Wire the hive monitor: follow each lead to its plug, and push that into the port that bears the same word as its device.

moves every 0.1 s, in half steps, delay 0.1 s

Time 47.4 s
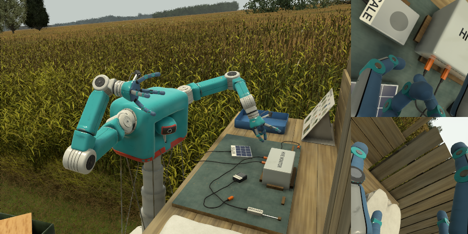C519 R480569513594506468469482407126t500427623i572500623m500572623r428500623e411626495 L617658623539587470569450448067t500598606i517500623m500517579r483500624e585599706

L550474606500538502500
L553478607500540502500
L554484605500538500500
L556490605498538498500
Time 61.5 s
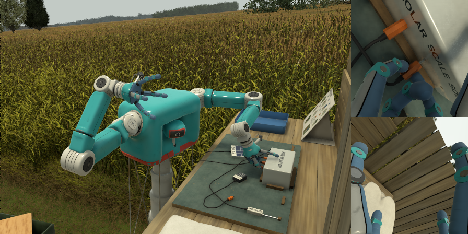C519 R481569503590506458460482410126t500427623i572500623m500572623r428500623e410626492 L601677577549587494586451487067t500598606i511500624m500517579r489500623e603616645

hold
L502498498498498498500
L506498499497498495500
L506498499
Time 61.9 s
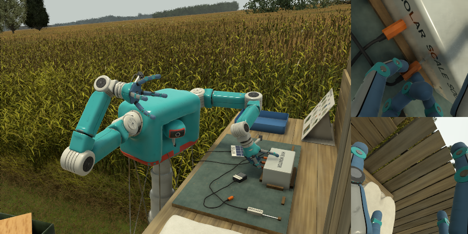C519 R481569503590506458460482410126t500427623i572500623m500572623r428500623e410626492 L601677577550586494585450488067t500598606i511500624m500517579r489500623e603616645

L508498499
L506498499500498498500
L506498499
hold
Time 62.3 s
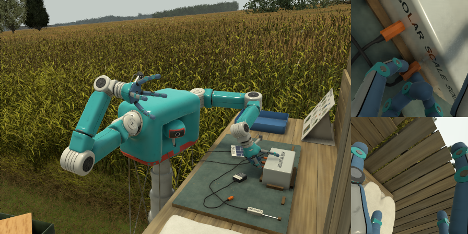C519 R481569503590506458460482410126t500427623i572500623m500572623r428500623e410626492 L602677577551586494585449488067t500598606i511500624m500517579r489500623e603616645

hold
L508498499
L510498497
L512498498
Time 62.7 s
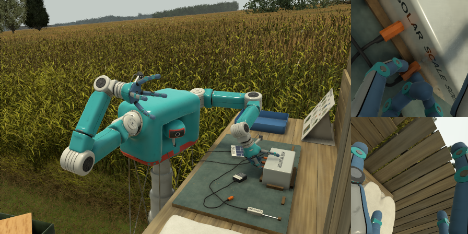C519 R481569503590506458460482410126t500427623i572500623m500572623r428500623e410626492 L602677577551586494585449488067t500598606i512500624m500517579r489500623e603616645

hold
L504498501
L500498502
hold
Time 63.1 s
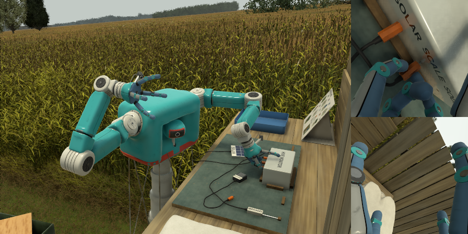C519 R481569503590506458460482410126t500427623i572500623m500572623r428500623e410626492 L602677577551586494585449488067t500598606i512500624m500517579r489500623e603616645

hold
hold
Li506500500r492500500
Li509500500r491500499
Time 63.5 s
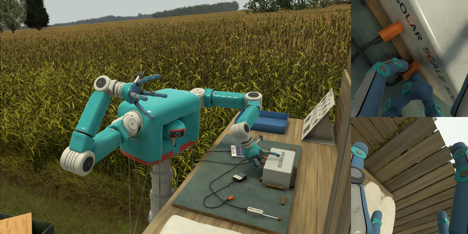C519 R481569503590506458460482410126t500427623i572500623m500572623r428500623e410626492 L602677577551586494585449488067t500598606i512500624m500517579r488500623e603616645

Li509500500
Lr493500500
Li501500500r499500501
Li497500500r502500502
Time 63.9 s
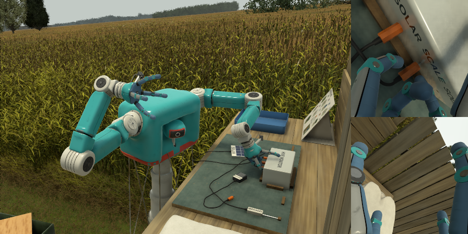C519 R481569503590506458460482410126t500427623i572500623m500572623r428500623e410626492 L603677577551586494585449488067t500598606i520500624m500517579r480500622e603616645

Lr503500501
hold
hold
hold
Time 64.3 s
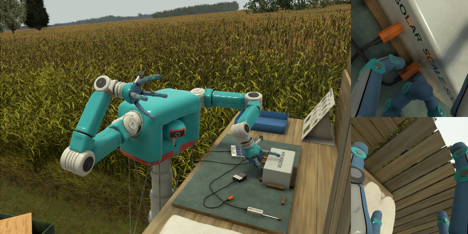C519 R481569503590506458460482410126t500427623i572500623m500572623r428500623e410626492 L603677577551586494585449488067t500598606i517500624m500517579r483500623e603616645

hold
L493498503500508500500
L489498507498514500500
L489500508498514498500
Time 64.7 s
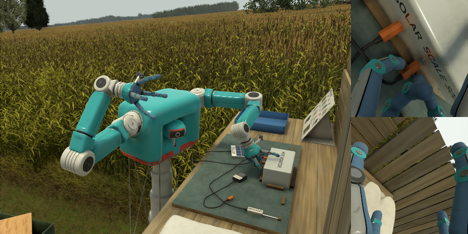C519 R481569503590506458460482410126t500427623i572500623m500572623r428500623e410626492 L602677577551586491584448484067t500598606i517500624m500517579r483500623e604616646

L489500508500514498500
L489498507500514500500
L489498507498516500500
L489500508498516500500
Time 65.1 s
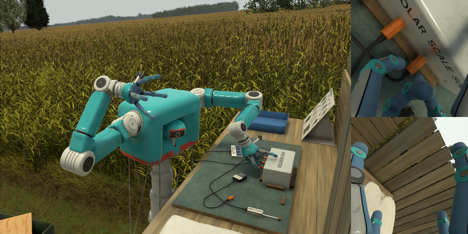C519 R481569503590506458460482410126t500427623i572500623m500572623r428500623e410626492 L599677578550585485581447476067t500598606i517500624m500517579r483500623e605616649

L489500508500514498500e504492513
L493498505500508498500
hold
hold
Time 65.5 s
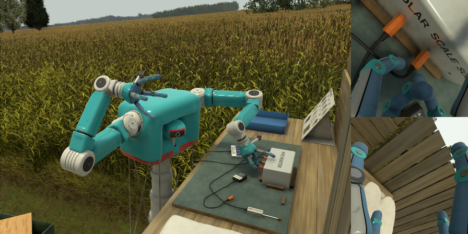C519 R481569503590506458460482410126t500427623i572500623m500572623r428500623e410626492 L598677579550585481579447470067t500598606i517500624m500517579r483500623e605615650

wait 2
Li492500500r509500500
Li487500497r512500498
Li486500496r512500497
Lr510500496
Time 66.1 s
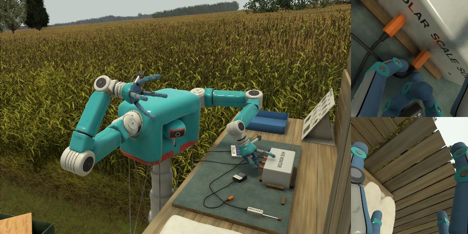C519 R481569503590506458460482410126t500427623i572500623m500572623r428500623e410626492 L598677579550585481579447470067t500598606i509500623m500517579r490500623e605615650

Li491500496r510500496
Li486500492r515500493
Li482500489r516500492
Li482500488r518500489
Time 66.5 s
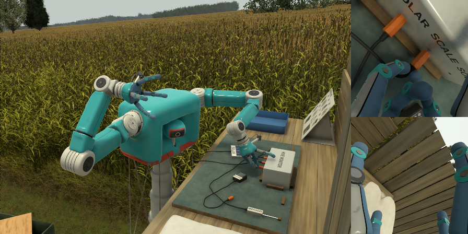C519 R481569503590506458460482410126t500427623i572500623m500572623r428500623e410626492 L598677579550585481579447470067t500598606i508500623m500517579r493500623e605615650

Lr518500488
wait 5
L500498502
hold
hold
L504498499
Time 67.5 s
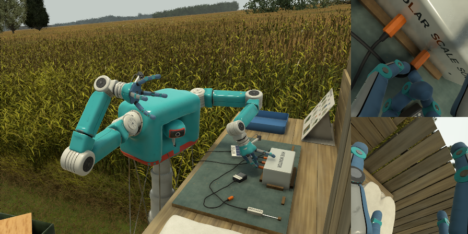C519 R481569503590506458460482410126t500427623i572500623m500572623r428500623e410626492 L598677579550585481579447470067t500598606i508500623m500517579r494500622e605615650

L508498497
L513496496
L517496492
L521496491i492500496r505500497
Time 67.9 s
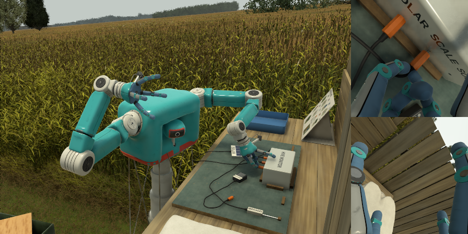C519 R480569503590506458460482410126t500427623i572500623m500572623r428500623e410626492 L598677579549585482579447470067t500598606i508500623m500517579r494500622e605615650

L523496491i487500493r508500495
L528496490i482500489r511500492
L530496490i482500488r514500490
L523498493i482500488r517500489
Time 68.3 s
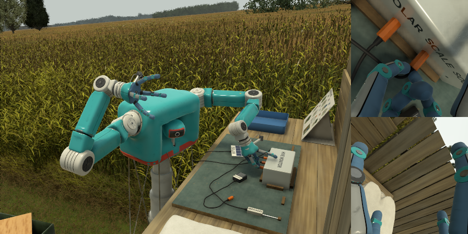C519 R480569503590506458460482410126t500427623i572500623m500572623r428500623e410626492 L600678578549585482580448469067t500598606i508500622m500517579r493500621e605615650

Li482500488r516500491
L516496498
L510494501
L504494503
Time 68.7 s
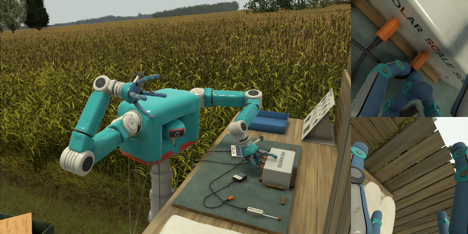C519 R480569503590506458460482410126t500427623i572500623m500572623r428500623e410626492 L600677578549585481580448469067t500598606i507500622m500517579r493500621e605615650

L499494506
L497496506i494500497r507500497
L495496503i490500495r512500495
Li487500493r515500493
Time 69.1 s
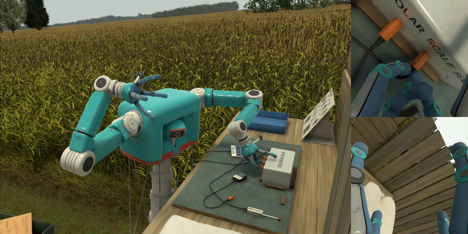C519 R481569503590506458460482410126t500427623i572500623m500572623r428500623e410626492 L600677578550585481579447470067t500598606i507500622m500517579r492500623e605615651

Li484500490r517500491
Li482500488r518500488
Lr519500488
Li497500496r503500496
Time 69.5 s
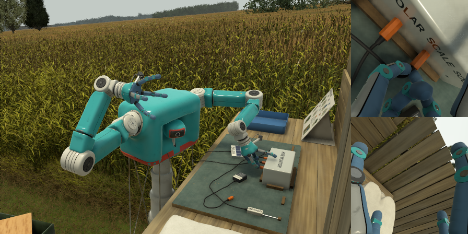C519 R481569503590506458460482410126t500427623i572500623m500572623r428500623e410626492 L599677578550585481579447470067t500598606i506500622m500517579r492500623e605615650

Li509500500r491500500
Li509500500r491500500
Li509500500r491500500
Li510500501r491500501
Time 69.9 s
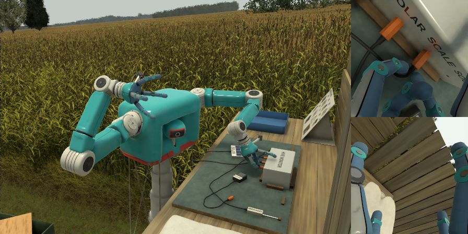C519 R481569503590506458460482410126t500427623i572500623m500572623r428500623e410626492 L599677579550585482579447470067t500598606i514500622m500517579r485500623e605615650

Li506500501r496500501
Li503500502
Li500500501r501500500
hold
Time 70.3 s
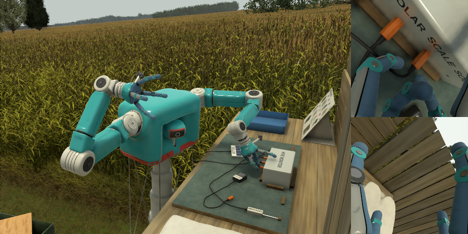C519 R481569503590506458460482410126t500427623i572500623m500572623r428500623e410626492 L599677579550585482579447470067t500598606i519500623m500517579r481500624e605615650

hold
Rt500487492i495500500m500495500r505500500
Rt500476484i479500505m500479505r521500505
Rt500477483i478500505m500478505r522500505
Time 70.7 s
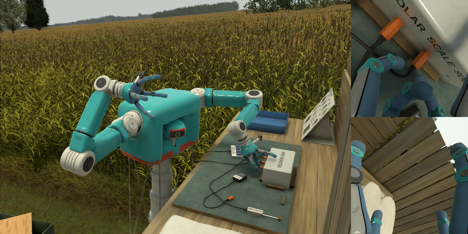C519 R481569503590506458460482410126t500416617i566500624m500566624r434500624e410626492 L599677579550585481579447470067t500598606i518500623m500517579r481500623e605615650

Ri478500503m500478503r522500503
Ri477500501m500477501r523500501
Ri478500499m500478499r522500499
Ri478500497m500478497r522500497
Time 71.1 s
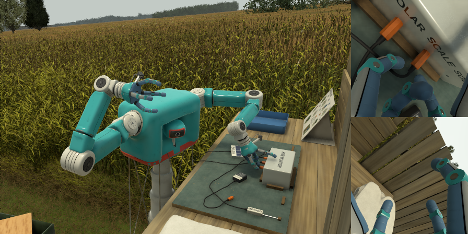C519 R481569503590506458460482410126t500403606i543500628m500543628r457500628e410626492 L599677579550585482579447470067t500598606i518500623m500517579r481500623e605615650

Ri480500496m500478496r520500496
Ri485500496m500479494r515500496
Rm500480492
Rm500481491
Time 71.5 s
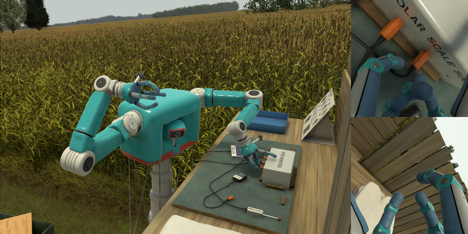C519 R481569503590506458460482410101t500403606i521500624m500517623r479500624e410626492 L599677579550585481579447470067t500598606i518500623m500517579r481500623e605615651

Rm500482489
Rm500483488
Rm500484487
R498496502m500486485
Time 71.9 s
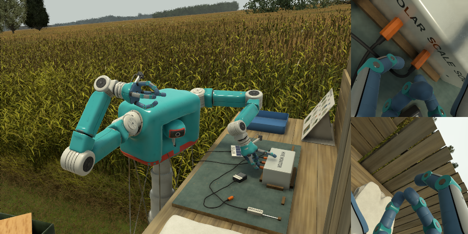C519 R481569503590506458460482410080t500403606i518500623m500497611r482500623e410626492 L599677579550585482579447470067t500598606i518500623m500517579r481500623e605615651

Rm500488485
R498496502m500492487
R498496502m500495489
Rm500498491
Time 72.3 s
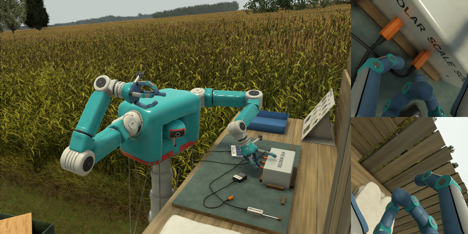C519 R481569503590506458460482410067t500403606i518500623m500483595r482500623e410625492 L599677579550585481579447470067t500598606i518500623m500517579r481500623e605615650

Rm500499492
R506504503502500500500m500500493 L495490503
R516516504506498503500m500500493 L491476507
R533536509513494506500m500501493 L490452517500502500500
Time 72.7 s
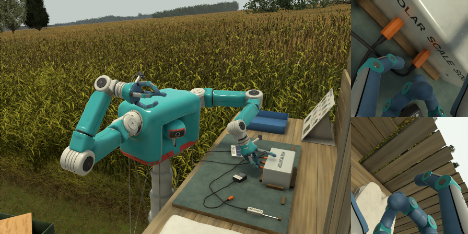C519 R482570504591508459460483410065t500403606i518500623m500482584r482500623e410626492 L598675579550585481579447470067t500598606i518500623m500517579r481500623e605614651

R553560512523490507500 L488426529500504500500
R567576514531488510500 L490410545500510502500e503440551
R573582514536488513500 L501408561502518502500
R574582517538488516500 L514416575502524502500
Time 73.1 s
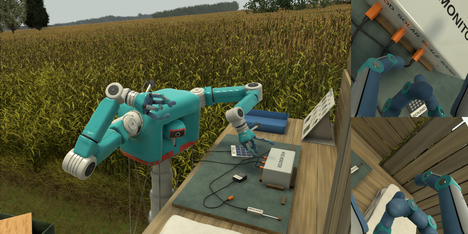C519 R496586506592523469468500405066t500403606i518500623m500483579r482500623e412629492 L597658588548585478577447464067t500598606i518500623m500517579r481500623e606603663

R574584517540488518500 L524428584500528502500
R574584517540490520500 L534438588500528500500
R573584514540492520500 L538448586500528500500
R573584514541494522500e544506486 L539458580500526500500
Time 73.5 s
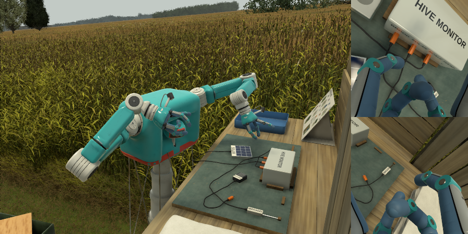C519 R510603509590541484473521406066t500403606i518500623m500483579r482500623e415629491 L602645604543585469569447451067t500598606i518500623m500517579r481500623e604597684

R571584514541494524500e561520484 L535470568500520500500
R571586514539494526500 L527478550500514500500
R571590514538496528500 L518486531500508500500
R569588514536498527500 L510490516500504500500
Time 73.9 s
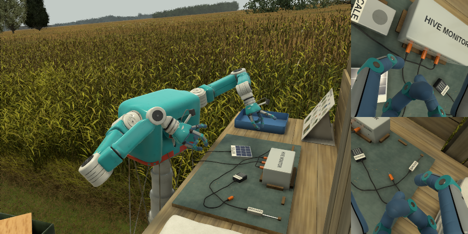C519 R526623513581559502471544415066t500403606i518500623m500483579r482500623e427633488 L609640617538585463562447442067t500598606i518500623m500517579r481500623e596595707

R567590514536500529500 L503496507
R565592513534500531500
R564592515532502531500
R563594515532502531500
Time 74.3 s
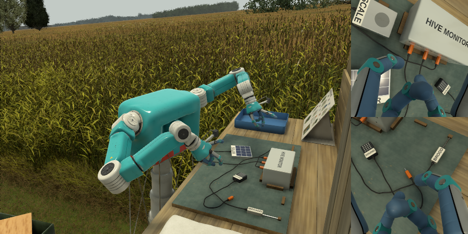C519 R541643516566572520460557428066t500403606i518500623m500483579r482500623e443640488 L610639618538585463561447441067t500598606i518500623m500517579r481500623e594594710

R559596514530502533500
R553596514526504530500
R545590512521504525500e557536528
R535578513514502518500
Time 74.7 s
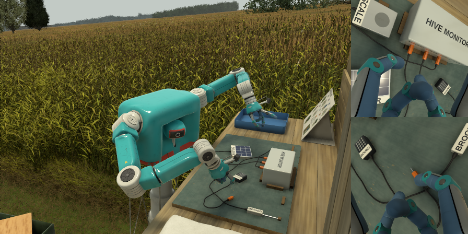C519 R553665519549580535444560442066t500403606i518500623m500483579r482500623e458648492 L610639618538585463561447441067t500598606i518500623m500517579r481500623e594594710

R523566511507500511500
R513548506
R506530503
R502514502
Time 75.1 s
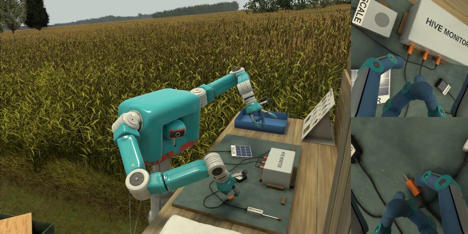C519 R558679521543581539440558445066t500403606i518500623m500483579r482500623e465654497 L610639618538585463561447441067t500598606i518500623m500517579r481500623e594594710

R500504502
hold
hold
R493504503500502500500
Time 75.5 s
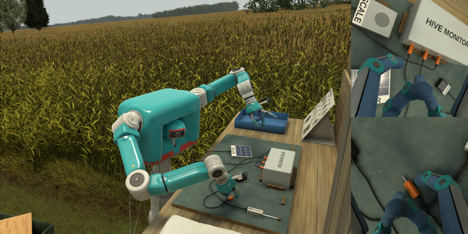C519 R558680521543581539440558445066t500403606i518500623m500483579r482500623e465654497 L610639618538585463561447441067t500598606i518500623m500517579r481500623e594594710

R491512507
R489516507
R489514507
R489516507500502500500
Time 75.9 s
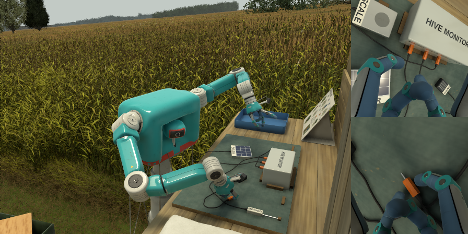C519 R556683522543581539439558446066t500403606i518500623m500483579r482500623e463656497 L610639618538585463561447441067t500598606i518500623m500517579r481500623e594594710

R489514507
R493508505
hold
hold
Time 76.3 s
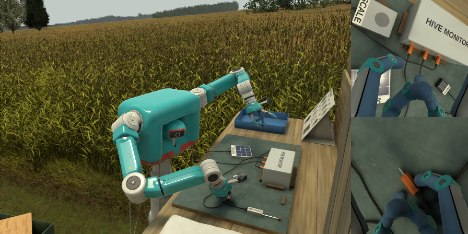C519 R555686523544581538439558446066t500403606i518500623m500483579r482500623e461658498 L610639618538585463561447441067t500598606i518500623m500517579r481500623e594594710

hold
R498498500502500498500
R500500500
R500504500
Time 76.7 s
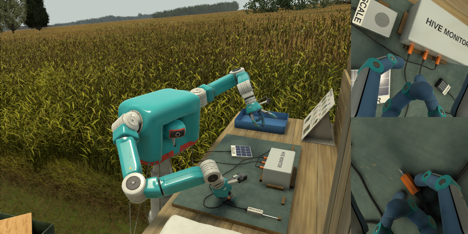C519 R555686523544581539439559447066t500403606i518500623m500483579r482500623e460658498 L610639618538585463561447441067t500598606i518500623m500517579r481500623e594594710

R500508502i501500500
R498498502i502500501
hold
R500498500i502500502r499500501
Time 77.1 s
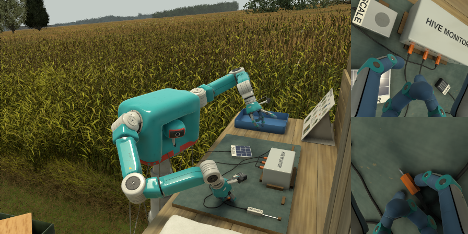C519 R555686523544581539439559447066t500403606i518500623m500483579r482500623e460658498 L610639618538585463561447441067t500598606i518500623m500517579r481500623e594594710

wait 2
Ri503500501
R500498502i504500501r500500499
R500496502r501500499
Ri504500500
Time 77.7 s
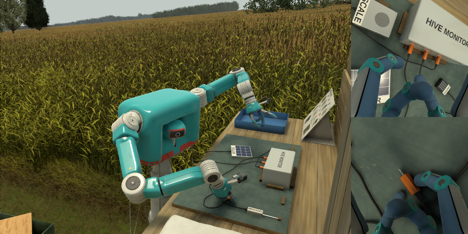C519 R555686523544581539439559447066t500403606i518500623m500483579r481500624e460658498 L610639618538585463561447441067t500598606i518500623m500517579r481500623e594594710

R500496500
Ri500500499
Ri498500499
Ri497500500
R500494500
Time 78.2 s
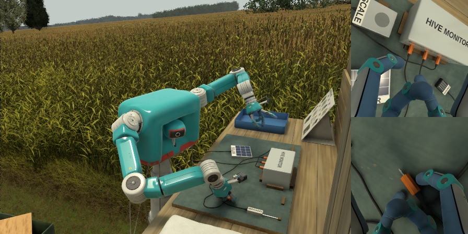C519 R555685523544581539439559447066t500403606i520500623m500483579r482500623e460658498 L610639618538585463561447441067t500598606i518500623m500517579r481500623e594594710

R500492498498498500500
R501494496
R500496498498498502500
R500498500
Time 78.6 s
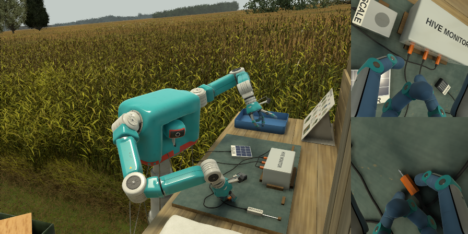C519 R555685522543581539440558445066t500403606i518500623m500483579r482500623e461657497 L610639618538585463561447441067t500598606i518500623m500517579r481500623e594594710

R500500502
hold
R498500502
hold
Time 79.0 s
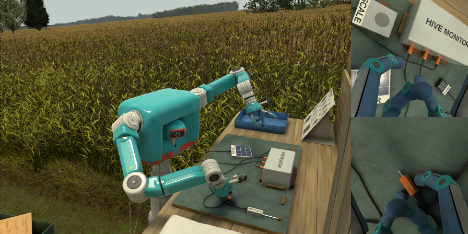C519 R555685522543582539440558445066t500403606i518500623m500483579r482500623e461657498 L610639618538585463561447441067t500598606i518500623m500517579r481500623e594594710

hold
hold
Ri492500500r508500500
hold
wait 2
